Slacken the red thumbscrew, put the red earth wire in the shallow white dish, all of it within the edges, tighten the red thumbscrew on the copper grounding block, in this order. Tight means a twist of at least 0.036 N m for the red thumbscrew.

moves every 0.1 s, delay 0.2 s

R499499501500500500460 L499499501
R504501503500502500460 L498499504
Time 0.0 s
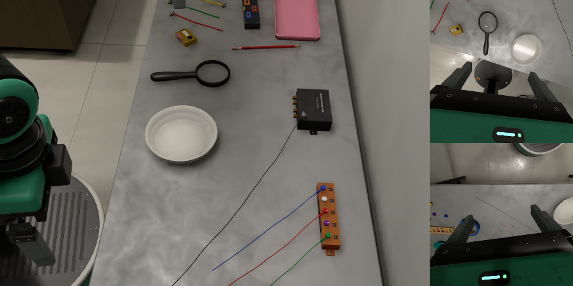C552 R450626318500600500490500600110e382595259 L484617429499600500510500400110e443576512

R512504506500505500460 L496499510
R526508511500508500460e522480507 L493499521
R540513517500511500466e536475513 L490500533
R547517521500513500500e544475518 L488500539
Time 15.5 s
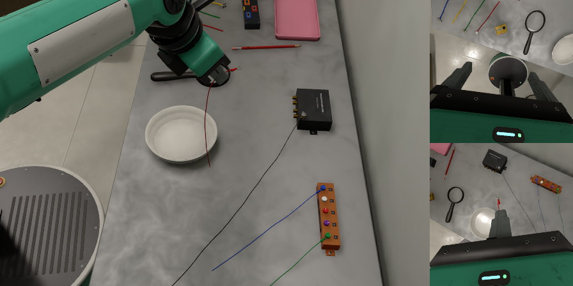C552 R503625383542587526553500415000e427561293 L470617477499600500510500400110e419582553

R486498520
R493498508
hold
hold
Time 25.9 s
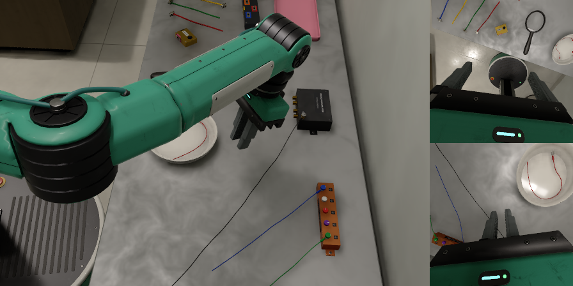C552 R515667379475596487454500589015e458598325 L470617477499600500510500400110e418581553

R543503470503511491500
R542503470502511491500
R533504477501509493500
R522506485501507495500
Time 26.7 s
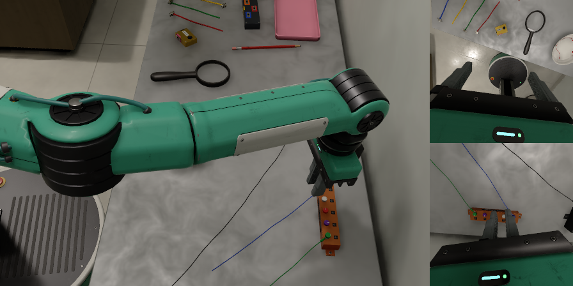C552 R546670357493600499482500598015e460604331 L470617477499600500510500400110e418581553

R501502497500501499500e501512506 Le502502499
R499498499
hold
hold
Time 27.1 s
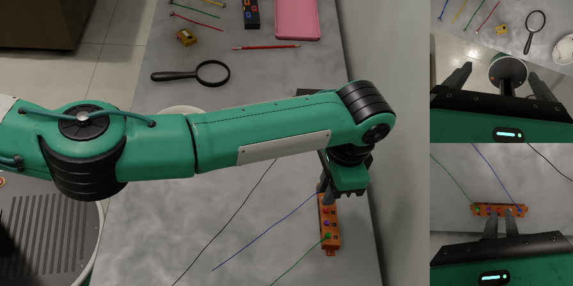C552 R550673354496600499486500599015e461611332 L470618477499600500510500400110e418582553

R500504499500503499500
R502510497500507498500
R502514496500510498500
R502513496500510498500
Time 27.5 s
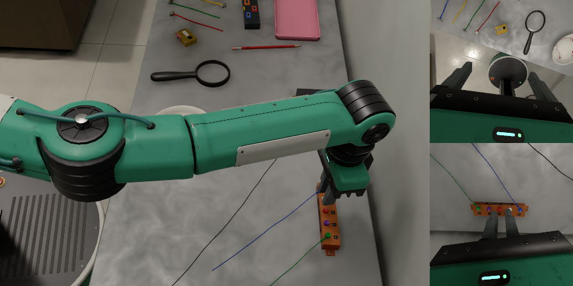C552 R550673354497600499488500599015e461611332 L470617477499600500510500400110e418581553

R501508498500506498500
R499502499
hold
hold
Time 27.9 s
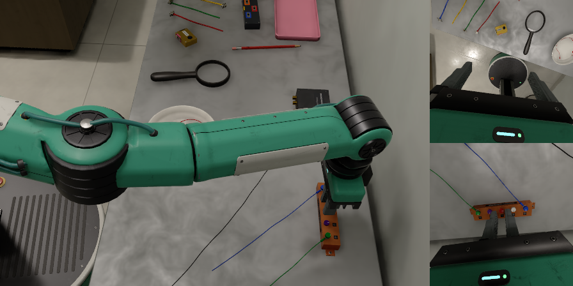C552 R552679353500600500500500600015e461614333 L470617477499600500510500400110e418581553

hold
R498499500
hold
R497499500
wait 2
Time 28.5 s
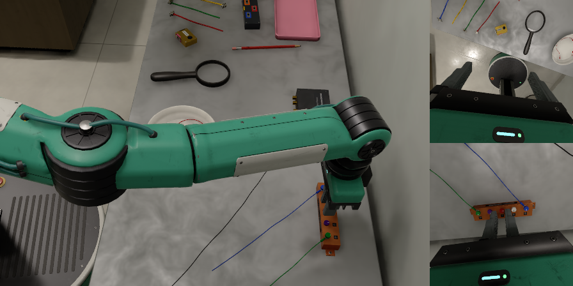C552 R552679352500600500500500600015e460614333 L470617477499600500510500400110e418581553

hold
R498502501
R498505501
R499507500
R499506500
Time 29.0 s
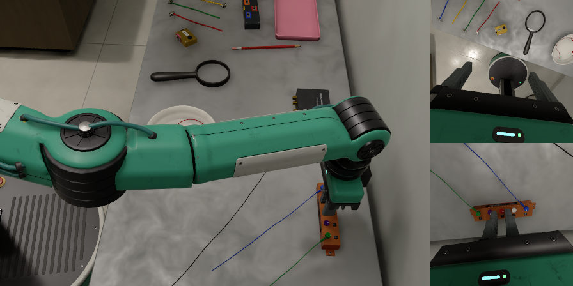C552 R552679353500600500500500600015e460614332 L470617477499600500510500400110e418581553

R498503500
hold
R497499499500500500494
hold
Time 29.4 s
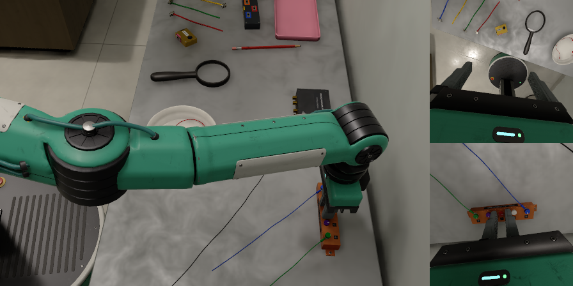C552 R552682353500600500500500600015e460615334 L470617477499600500510500400110e418581553

R498499500500500500496
hold
R498499500500500500497
hold
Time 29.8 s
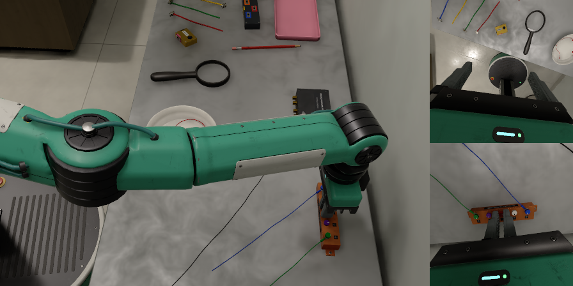C552 R552682353500600500500500600009e460615334 L470617477499600500510500400110e418581553

R498499500500504500500
R498499500500522499500
R498499500500541499500
R498499500500550500500
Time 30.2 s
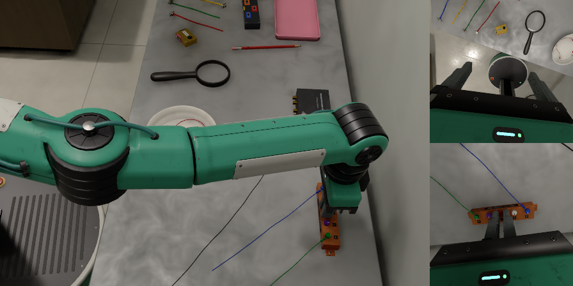C552 R552682353500600500507500600008e461615334 L470617477499600500510500400110e418581553

R498499500500552500500
R498499500500552500500
R498499500500552500500
R498499500500552500500
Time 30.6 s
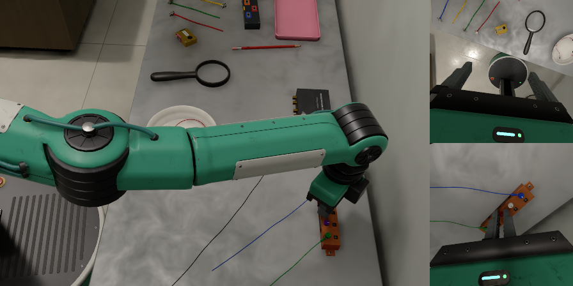C552 R552682353500600500573500568008e460615334 L470617477499600500510500400110e418581553

R498499500500552499500
R498499500499552499500
R498499500500552500500
R498499500500552500500
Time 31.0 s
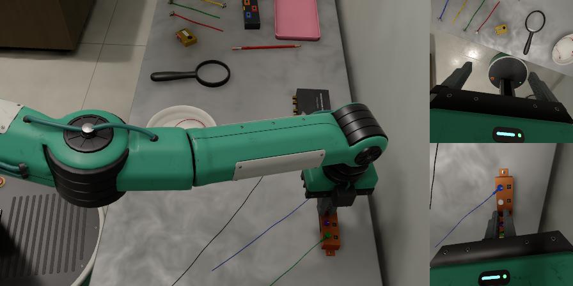C552 R552682353500600500600500497008e460616333 L470617477499600500510500400110e418581553

R498499500500548500500
R498499500500530500500
R498499499500511500506
hold
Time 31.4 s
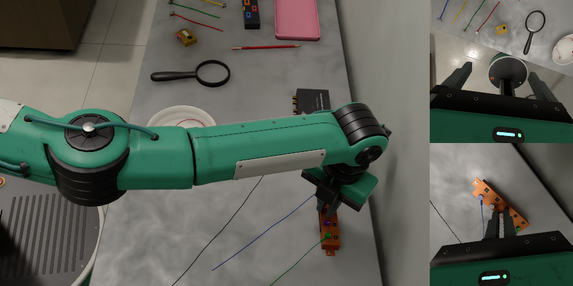C552 R552682353499600500573500432009e460616334 L470617477499600500510500400110e418581553

hold
hold
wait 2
R498491500
R498484500500500499540
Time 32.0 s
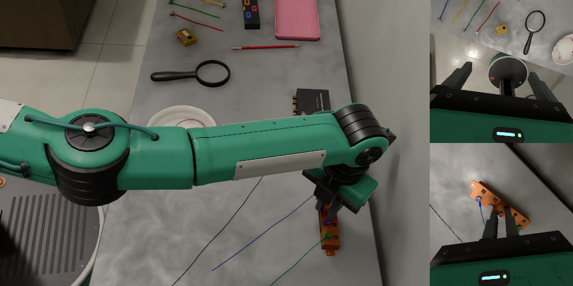C552 R552683352499600500570500429015e460616334 L470617477499600500510500400110e418581553

R498480500500500499540
R497477500500500500533
R494470502
R490464503
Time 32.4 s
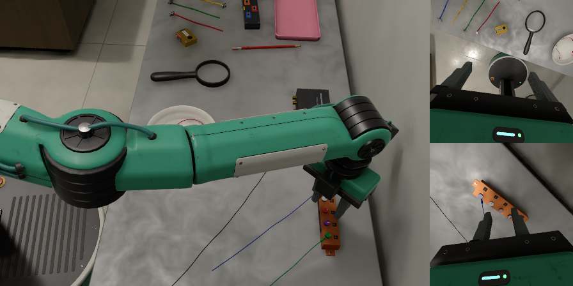C552 R552677352500600500570500429049e460613332 L470617477499600500510500400110e418581553

R483462503
R478465505
R480473505
R485481505
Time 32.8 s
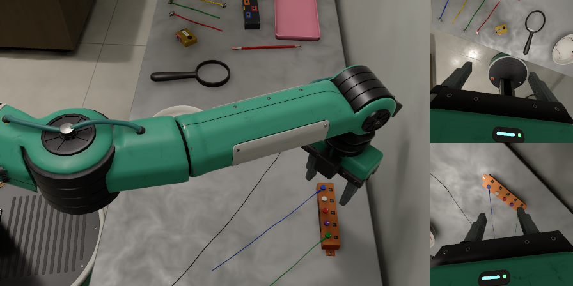C552 R548663354500600500570500429060e458606324 L470617477499600500510500400110e418581553

R492491503
hold
hold
hold
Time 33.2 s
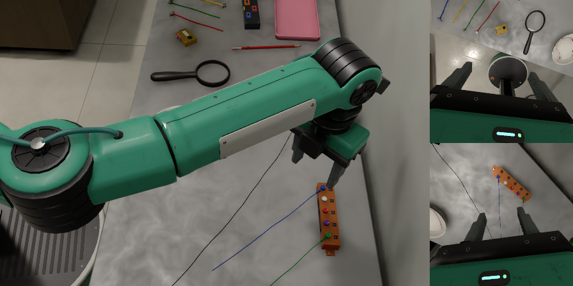C552 R542655356500600500570500429060e456602318 L470617477499600500510500400110e418581553

R498498500 L498499500
hold
hold
hold
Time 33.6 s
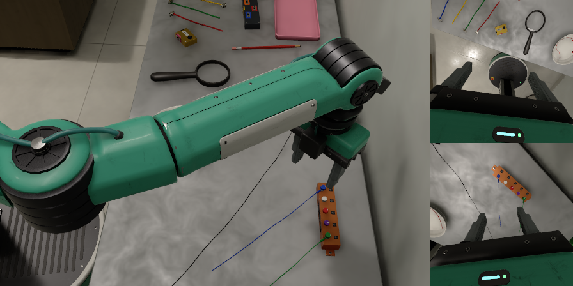C552 R542655355500600500570500429060e456602318 L470617477499600500510500400110e418581553

hold
hold
hold
hold
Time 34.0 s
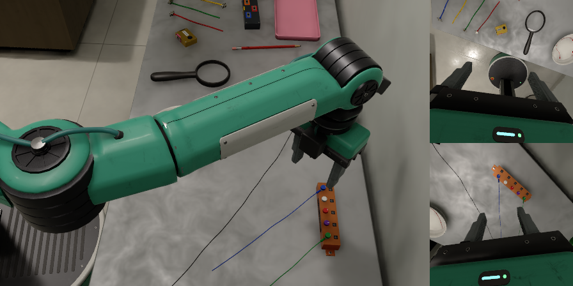C552 R542655355500600500570500429060e456602318 L470617477499600500510500400110e418581553

hold
hold
hold
hold
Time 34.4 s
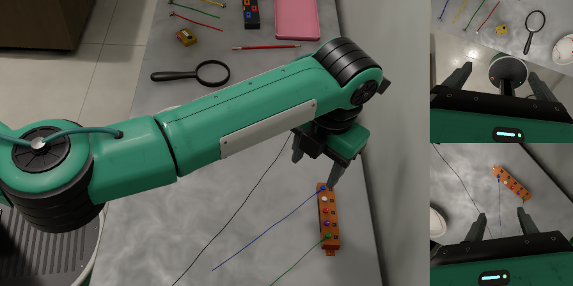C552 R542655355500600500570500429060e456602318 L470617477499600500510500400110e418581553

done
